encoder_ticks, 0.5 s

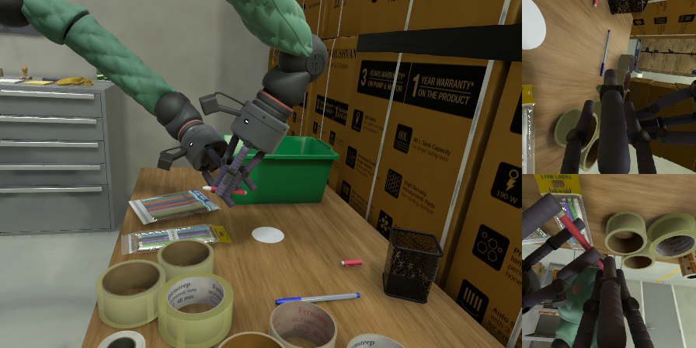R joints 36 32 12 76 -10 76 -25, 422 -461 149, -32 35 -88, -13 -94 -33, 13. L joints -36 75 19 48 68 42 -5, 480 -454 125, -17 -86 -47, 30 -50 81, 46. Torso joints 203. Camera -6 -790 361, 81 49 -32, 53 -84 7
2457,2415,2181,2911,1936,2917,1764,13,1638,2904,2268,2597,2825,2531,1987,46,203

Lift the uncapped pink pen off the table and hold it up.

2457,2416,2180,2910,1936,2918,1765,0,1638,2904,2268,2597,2825,2531,1988,6,203
